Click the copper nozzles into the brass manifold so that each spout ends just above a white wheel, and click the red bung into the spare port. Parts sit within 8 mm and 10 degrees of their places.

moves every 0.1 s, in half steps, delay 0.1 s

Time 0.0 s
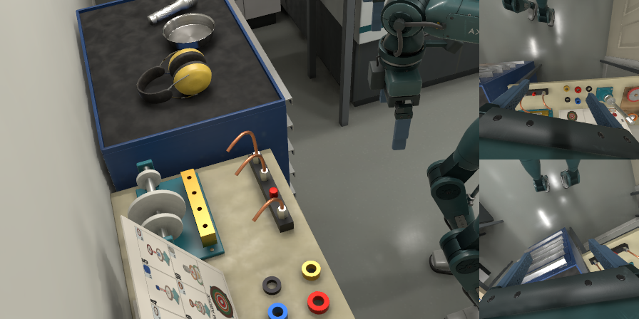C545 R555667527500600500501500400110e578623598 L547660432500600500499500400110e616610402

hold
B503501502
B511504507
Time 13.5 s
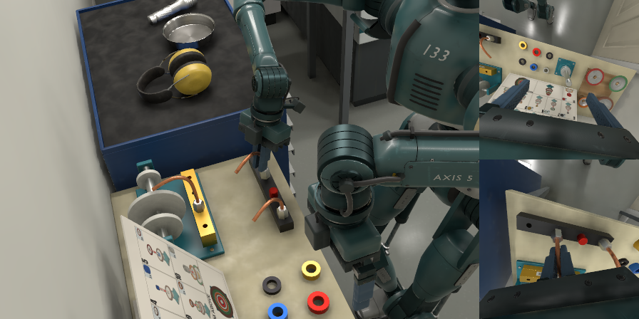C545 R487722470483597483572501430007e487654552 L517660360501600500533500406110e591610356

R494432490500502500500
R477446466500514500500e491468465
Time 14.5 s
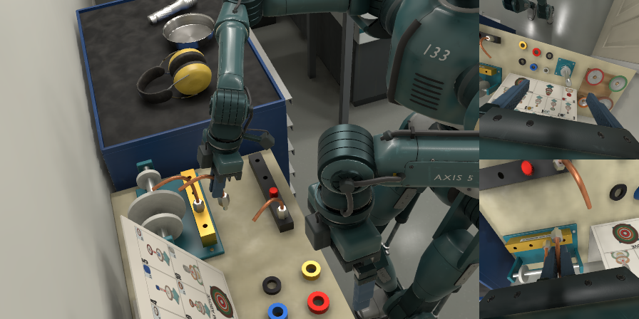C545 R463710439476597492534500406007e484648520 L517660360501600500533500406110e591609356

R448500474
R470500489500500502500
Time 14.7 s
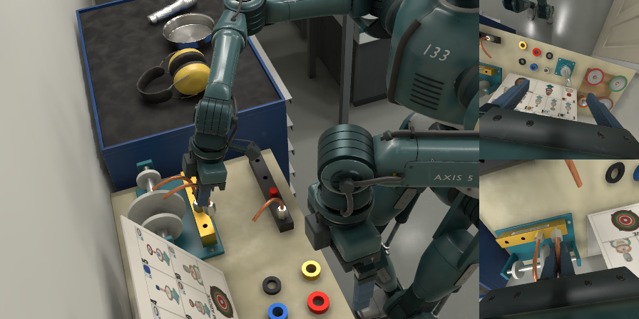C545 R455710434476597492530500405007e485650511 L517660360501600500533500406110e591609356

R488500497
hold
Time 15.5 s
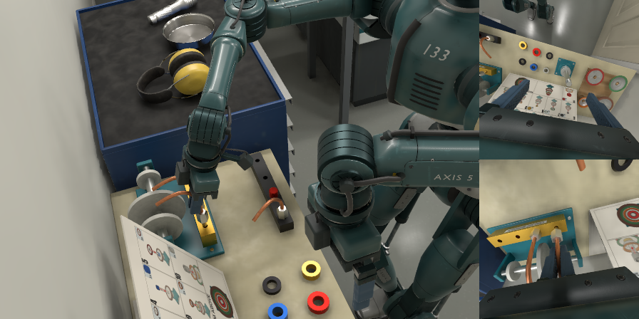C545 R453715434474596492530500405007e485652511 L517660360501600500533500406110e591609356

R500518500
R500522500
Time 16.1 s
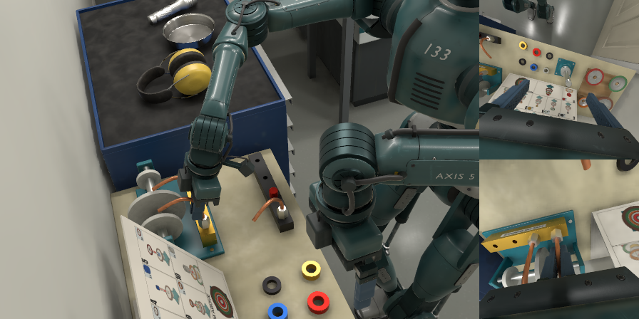C545 R453719433474596492530500405007e485655510 L517660360500600500533500406110e591609356

R498518502
R500508502
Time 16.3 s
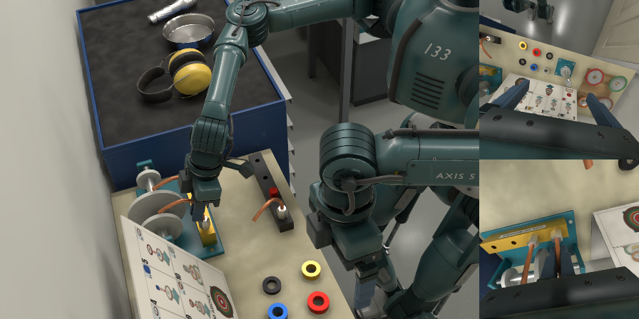C545 R453720433474596492530500405007e485655510 L517660360500600500533500406110e591609356

R500498502
hold
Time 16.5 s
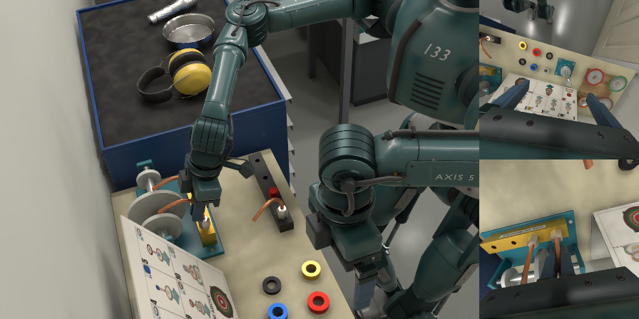C545 R453720433474596492530500405007e485655510 L517660360501600500533500406110e591610356

R500496500
hold
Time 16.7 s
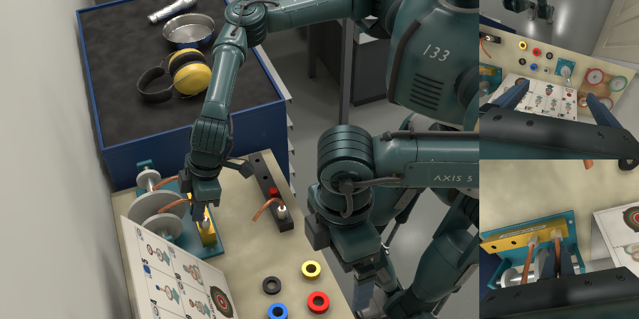C545 R453720433474596492530500405007e485655510 L517660360501600500533500406110e591610356

hold
R500496502500500500523
hold
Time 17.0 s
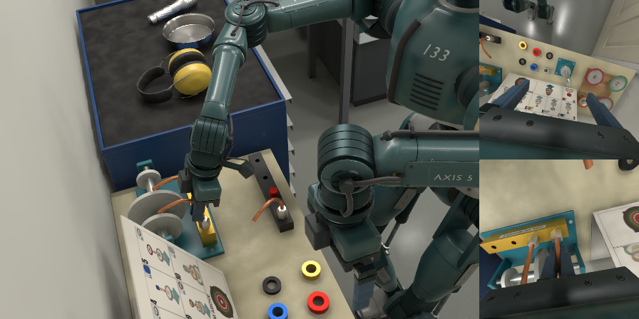C545 R453720433474596492530500405007e485655510 L517660360501600500533500406110e591610356

R502498500
hold
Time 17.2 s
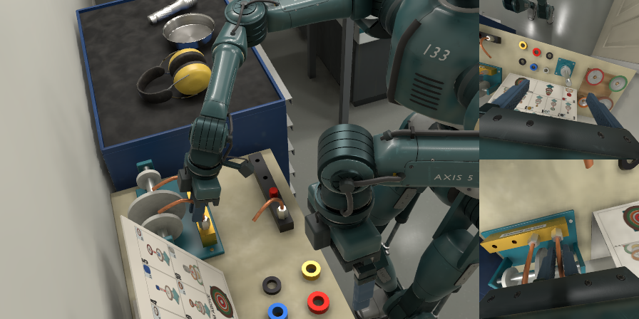C545 R453719434474596492530500405020e485655511 L517660360500600500533500406110e591609356

hold
hold
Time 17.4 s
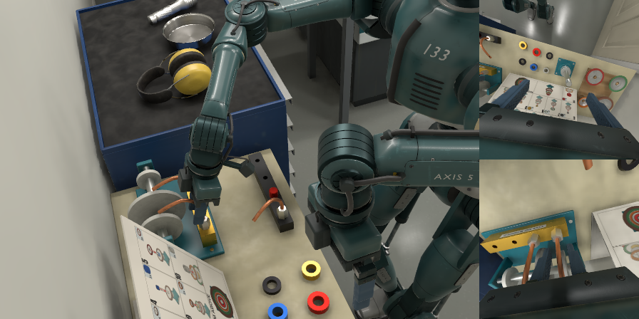C545 R453719433474596492530500405030e485655510 L517660360500600500533500406110e591609356

R504498501
R519486506
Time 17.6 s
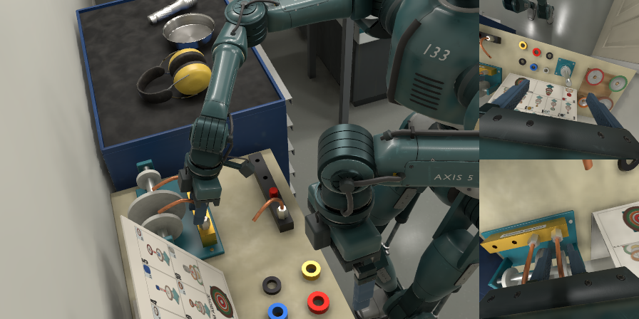C545 R454719434474596492530500405030e485655510 L517660360501600500533500406110e591609356

R538474513
R558468515500494498500
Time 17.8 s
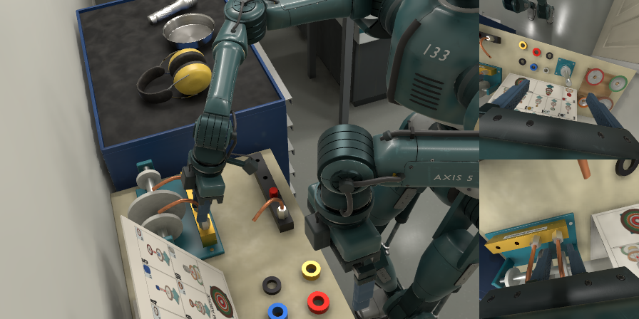C545 R456717434474596492530500405030e485654511 L517660360501600500533500406110e591609356

R570470516500486498500
R575478515500476498500
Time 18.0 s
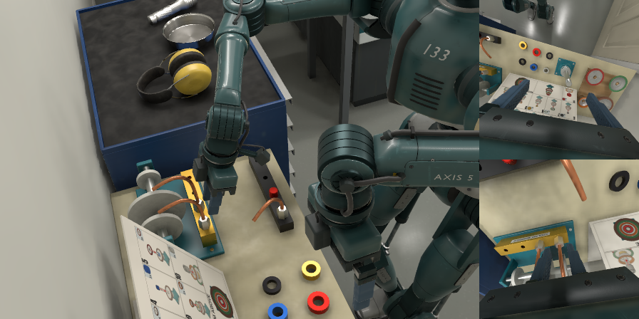C545 R463714436475596491533500406030e484651515 L517660360501600500533500406110e591609356

R575486513503468497500
R573492512503466497500
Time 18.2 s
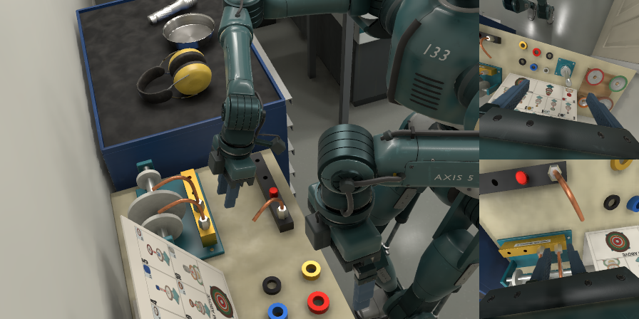C545 R472712438476596489543500410030e484650518 L517660360501600500533500406110e591609356

R573496512501466496500
R574496510501468496500
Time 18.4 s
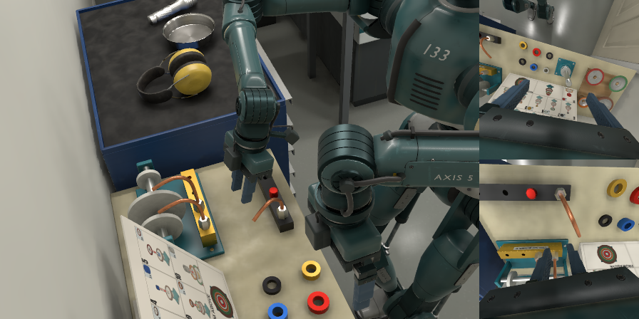C545 R480711439479597487554500416030e483649520 L517660360501600500533500406110e591609356

R572496510502470498500
R557496509502474498500
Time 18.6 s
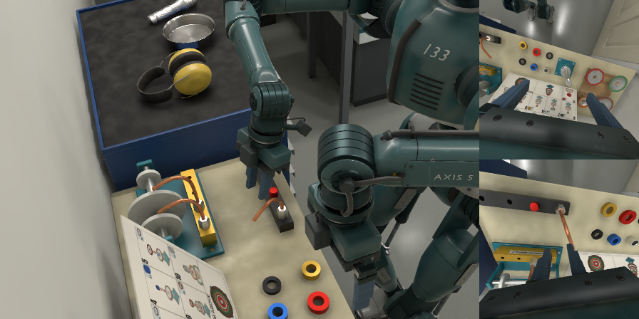C545 R488710440481597484564500423030e483648522 L517660360501600500533500406110e591609356

R541498507500480498500
R521498505500490498500
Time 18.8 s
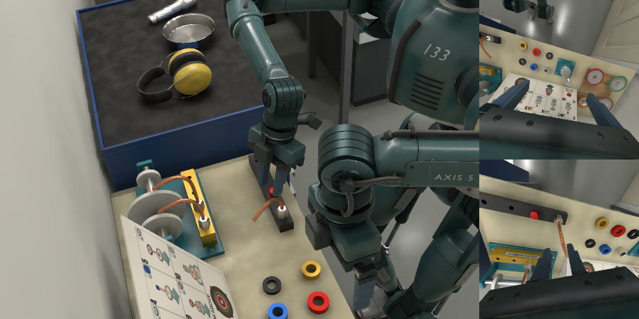C545 R494710441483597483571500429030e483648522 L517660360500600500533500406110e591609356

R506500501
hold
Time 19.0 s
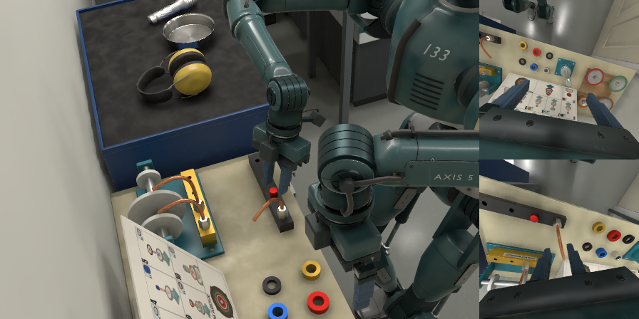C545 R496710442484597483573500431030e483648523 L517660360501600500533500406110e591609356

hold
R500522498
R502542498502502500500
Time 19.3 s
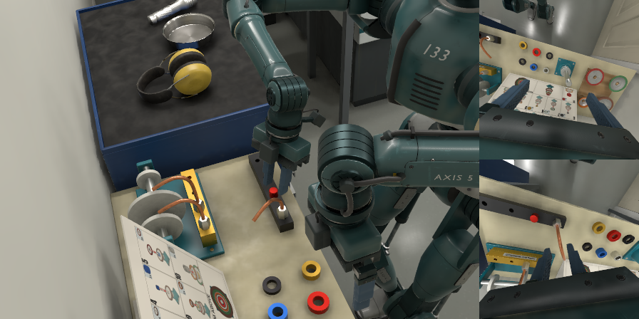C545 R495710442484597483573500431030e483649522 L517660360501600500533500406110e591609356

R502554498
R500558498500502502500
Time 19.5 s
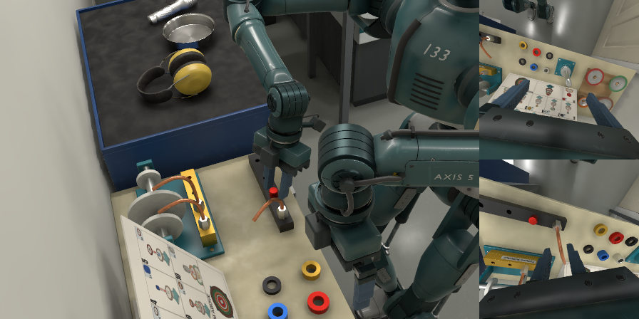C545 R496716441484597484572501431030e483652521 L517660360501600500533500406110e591609356

R500550500
R500536500
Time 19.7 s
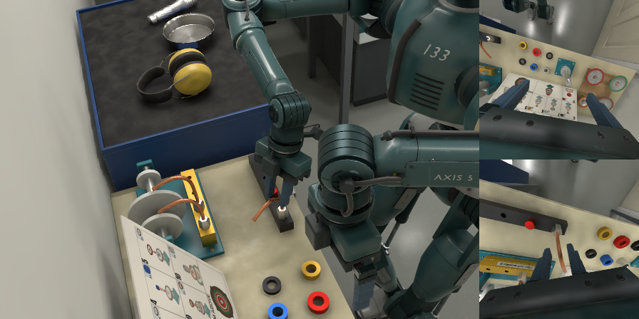C545 R496722441483597484572501430030e483655521 L517660360501600500533500406110e591609356

R500520500
hold
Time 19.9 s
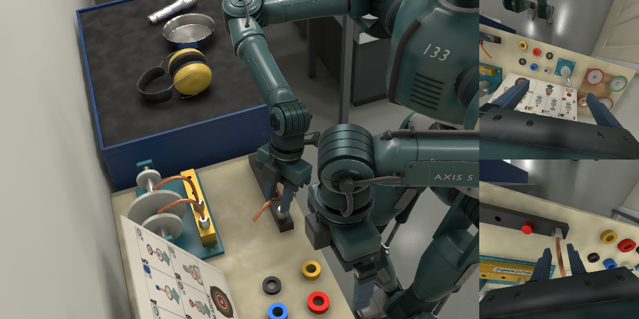C545 R496725441483597484572501430030e483656520 L517660360501600500533500406110e591609356

hold
R500500500500500500470
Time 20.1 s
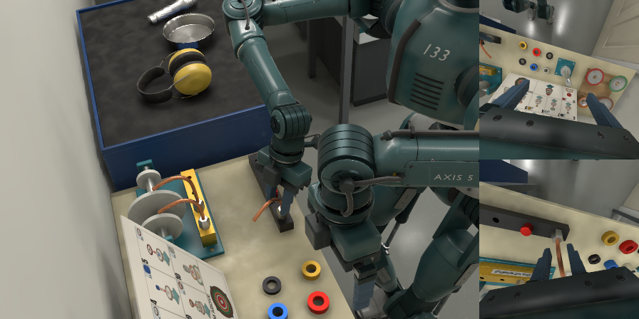C545 R496726441483597484572501430030e483656520 L517660360500600500533500406110e591609356

hold
hold
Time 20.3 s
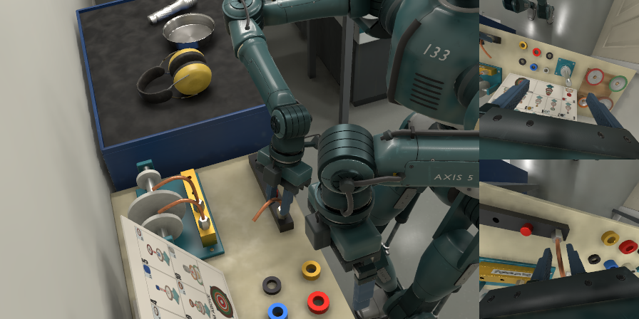C545 R496726441483597484572501430020e483656520 L517660360500600500533500406110e591609356

hold
hold
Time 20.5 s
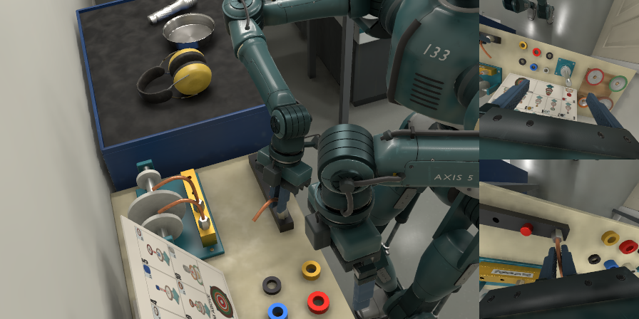C545 R496726441483597484571501430008e483656520 L517660360501600500533500406110e591609356

hold
R500496500
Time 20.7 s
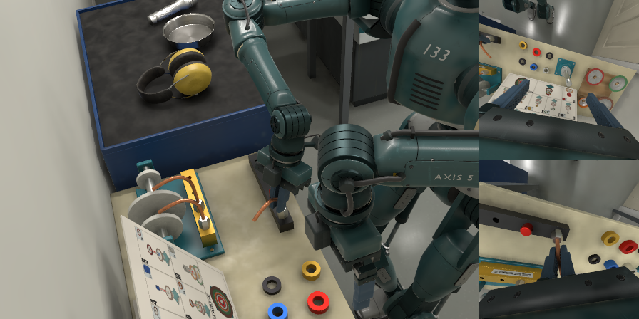C545 R496726441483597484572501430007e483656520 L517660360501600500533500406110e591609356

R500478500
R500458498
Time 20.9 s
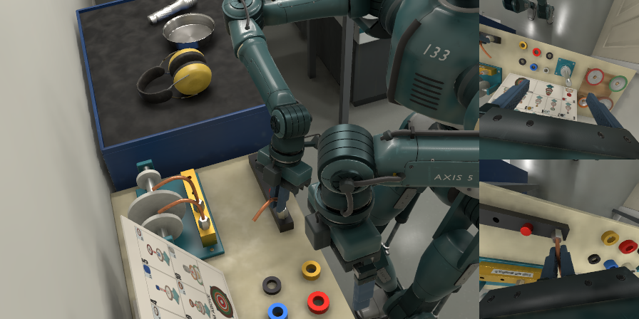C545 R496724441483597484572501430007e483655521 L517660360501600500533500406110e591609356

R498440498
R494428501500502500500
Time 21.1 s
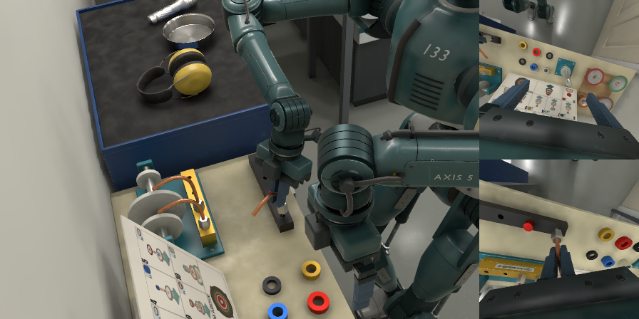C545 R496720441483597484572501430007e483654521 L517660360501600500533500406110e591609356

R471432518500510500500
R445448537500518500500
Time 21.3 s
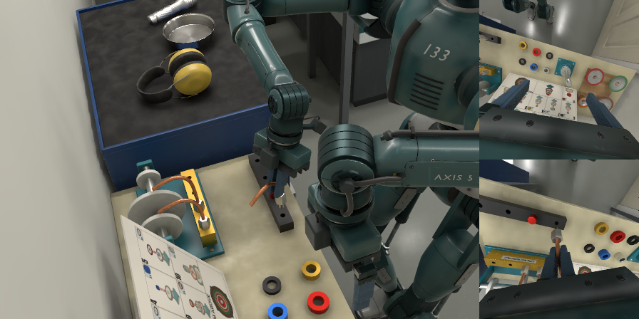C545 R493710443482597485569501428007e483648523 L517660360500600500533500406110e591609356

R425472553498522500500
R415494561498526502500e503490566
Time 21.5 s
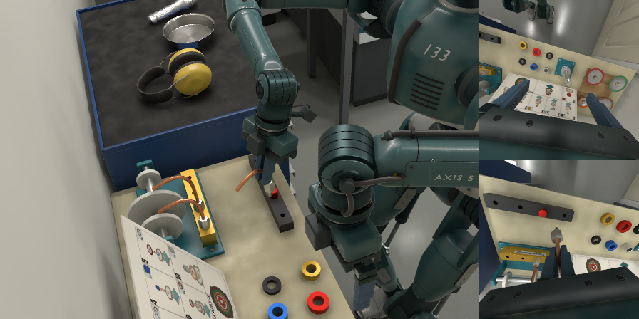C545 R487707446482597485565501424007e483647526 L517660360500600500533500406110e591609356

R410504562500528502500e505496561
R410504562500530502500
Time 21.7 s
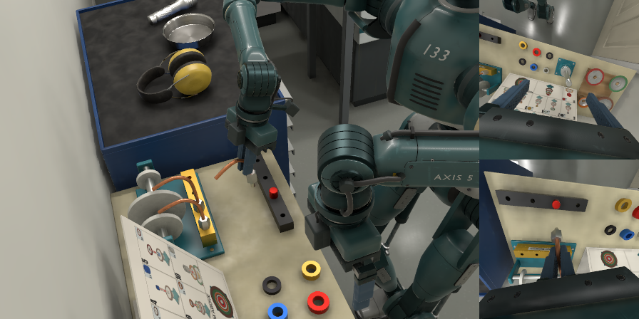C545 R478707453480597486557500418007e484646534 L517660360501600500533500406110e591610356

R412504564500530502500
R410504562500528502500
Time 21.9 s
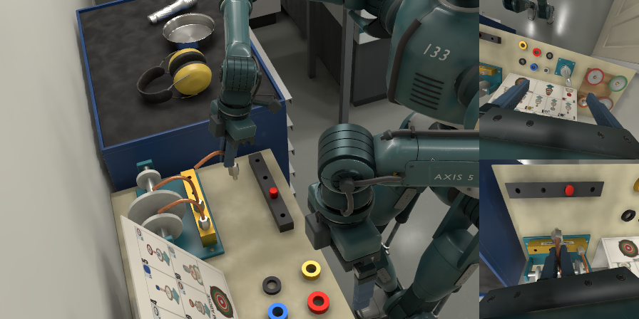C545 R465707462477597489544500410007e485647543 L517660360500600500533500406110e591609356

R407506551500524502500
R408510535500520502500
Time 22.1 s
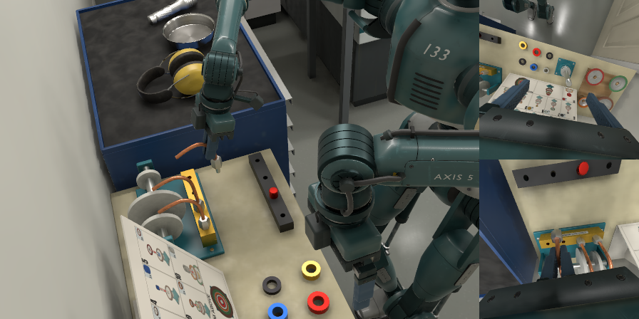C545 R458708467476597490537500407007e485647545 L517660360500600500533500406110e591609356

R423512513500512502500
R441510497
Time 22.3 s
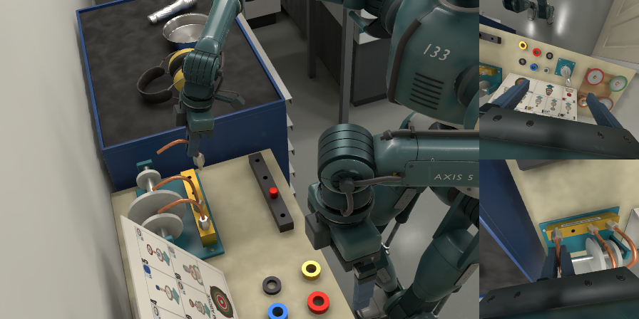C545 R448709470476597492531500405007e485648546 L517660360501600500533500406110e591609356

R469504493
hold
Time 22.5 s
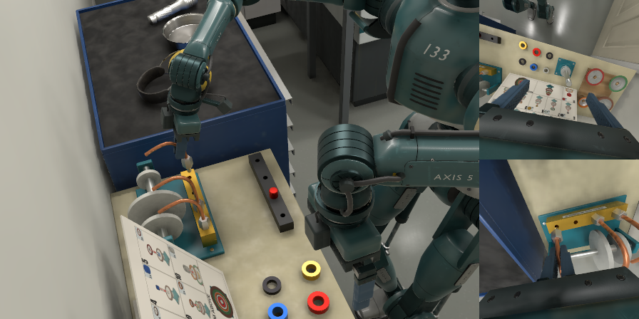C545 R442710469475597492530500405007e485649544 L517660360501600500533500406110e591609356

R500500498
hold
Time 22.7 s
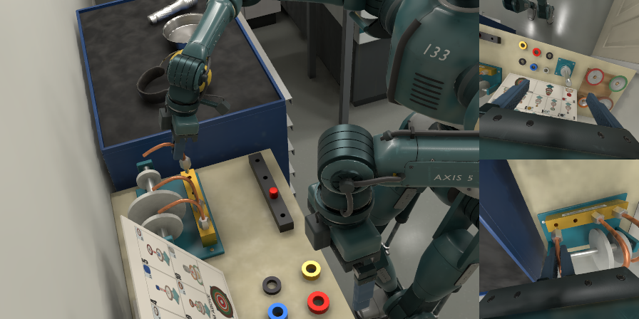C545 R442710469475596492531500405007e485650543 L517660360500600500533500406110e591609356

R500502500
R502512500500502500500
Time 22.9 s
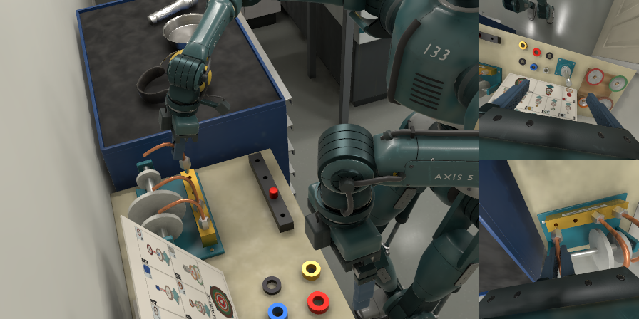C545 R442710469475596492531500405007e485650543 L517660360500600500533500406110e591609356

R502524500
R502524498500502500500
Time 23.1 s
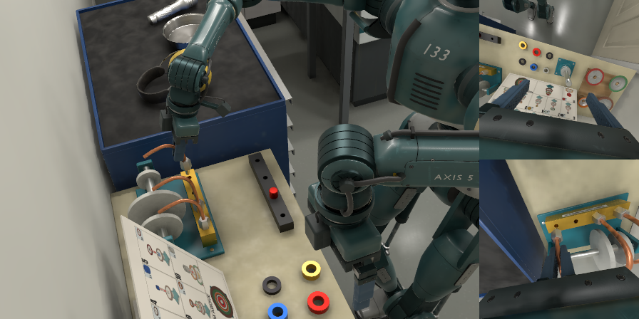C545 R442713469475596492530500405007e485651543 L517660360500600500533500406110e591609356

R500518500
R500516500
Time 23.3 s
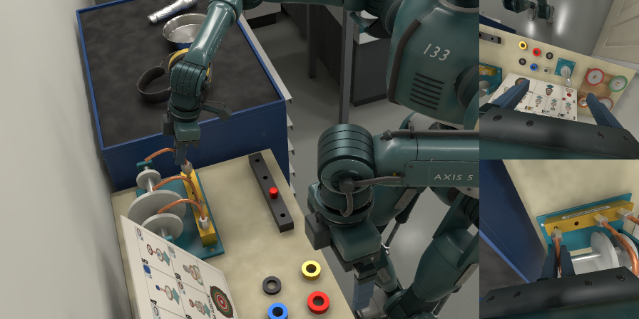C545 R442714469475596492529500404007e485651543 L517660360501600500533500406110e591609356

R500518500
R500520500
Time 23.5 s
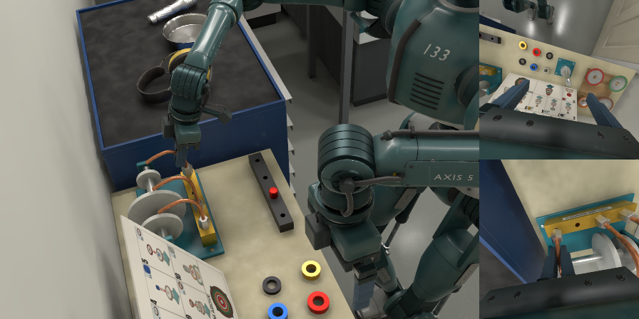C545 R442716469475597492529500404007e485653542 L517660360500600500533500406110e591609356

R500526500
R500530500
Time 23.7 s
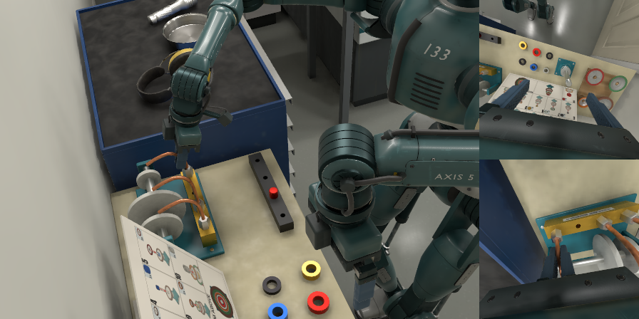C545 R442718469475596492529500404007e484653542 L517660360500600500533500406110e591609356

R500532500
R500530500
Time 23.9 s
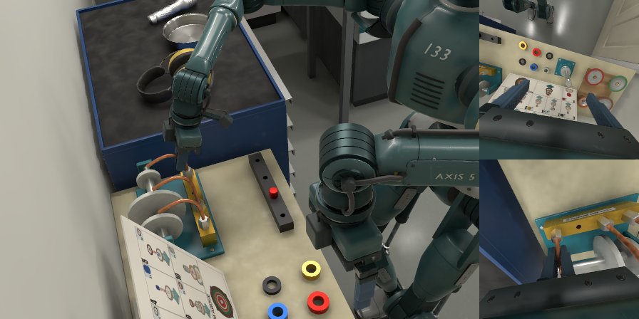C545 R442720469474596492529500404007e484654542 L517660360500600500533500406110e591609356

R500518500
R502508500
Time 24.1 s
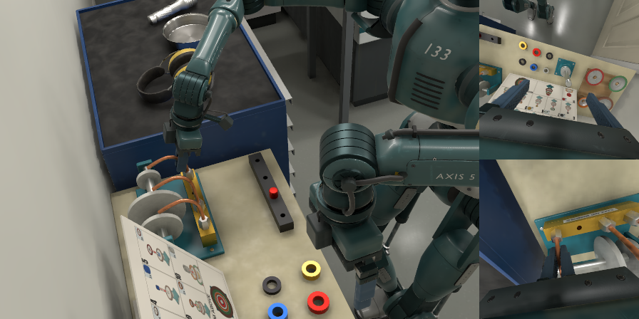C545 R442720469474596492529500404007e484654542 L517660360500600500533500406110e591609356

R502498500
R502496500
